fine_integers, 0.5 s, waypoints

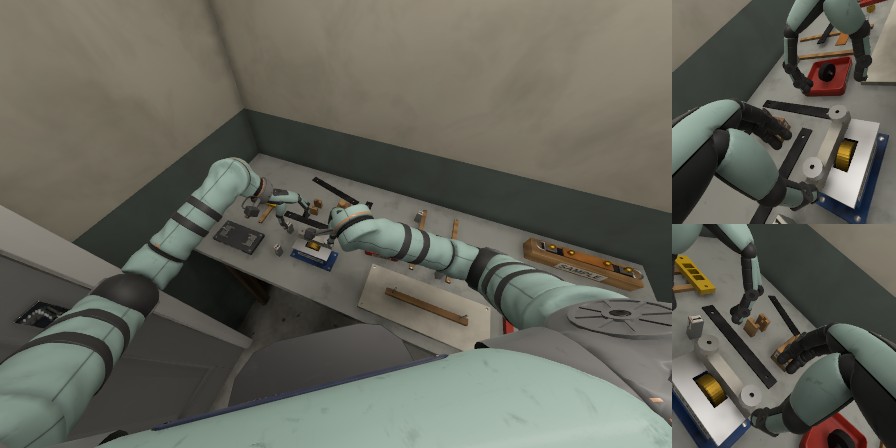R 404 -70 141, 8 25 -97, 96 -29 0, 50, tips 12 8 104, 18 70 105, 4 70 105. L 461 19 141, -24 -10 -97, -37 93 0, 50, tips 13 -8 105, 19 -71 105, 3 -70 105. Base. Head -12 53. Camera 77 -15 644, 57 -12 -81, -20 -98 0
40394,-7009,14106,-23853,-17733,-3159,4984,1218,777,10381,1835,7030,10490,351,7012,10507,46059,1903,14115,5468,-28317,755,5027,1325,-765,10455,1890,-7058,10548,344,-7046,10522,0,0,0,-2010,9294

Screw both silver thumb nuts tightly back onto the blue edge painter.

39296,-8502,17114,-21971,-19742,-2878,5029,1198,687,10356,1867,7036,10486,356,7021,10503,46533,3648,17021,8081,-27735,1073,5031,1330,-703,10459,1833,-7066,10550,348,-7065,10519,-7,12,0,-2010,9294
